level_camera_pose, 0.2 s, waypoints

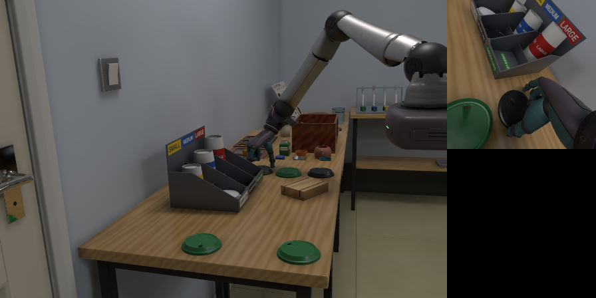R 116 408 1440, 0 100 -1, -93 -1 -38, 61, tips 15 -5 124, 15 99 125, 6 44 74, -9 40 66, -21 39 59. Base. Camera 427, -1 22 97, 100 5 0
R529602610500600499407499462061t500500500i500500500m500500500r500500500l500500500 B500500500

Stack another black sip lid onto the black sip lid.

R529602610500600499407499462051t500508500i500493500r500501499
